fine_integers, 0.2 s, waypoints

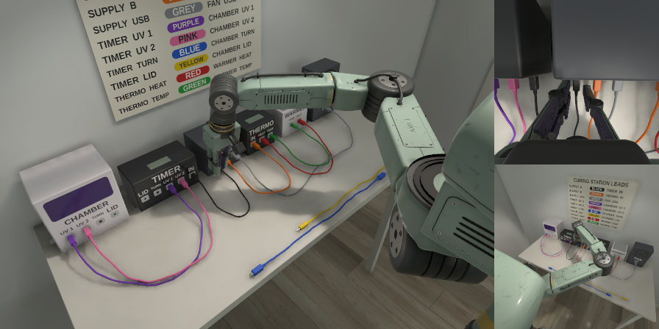R 782 7 55, 21 1 -98, 1 -100 0, 22. Base. Camera 156 394 647, 61 -48 -63, -63 -77 -3
78209,735,5493,-31202,-202,-3310,2189,0,0,0

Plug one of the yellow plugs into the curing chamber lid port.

77993,793,6993,-31193,-236,-3482,2193,-19,3,-4
